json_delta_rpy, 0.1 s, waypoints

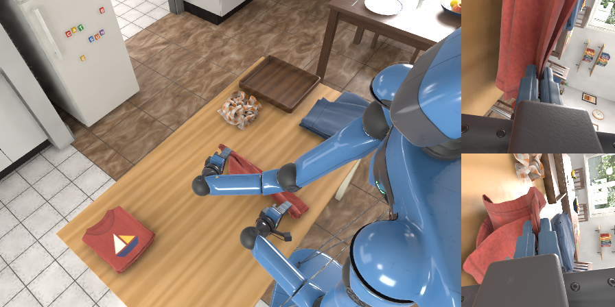R 563 -288 117, -10 -96 -28, -15 -26 95, 7. L 277 -139 79, -38 -86 -34, -16 -30 94, 7. Base. Camera 265 480 1213, 21 -56 -80, -95 -31 -2

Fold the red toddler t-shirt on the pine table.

{"right": {"position": {"x": 3.2, "y": 6.3, "z": -15.0}, "rotation": {"roll": 0.5, "pitch": 0.2, "yaw": 0.7}}, "left": {"position": {"x": 3.2, "y": 6.3, "z": -5.0}, "rotation": {"roll": 0.0, "pitch": -0.1, "yaw": 0.9}, "grip": 0.08}}
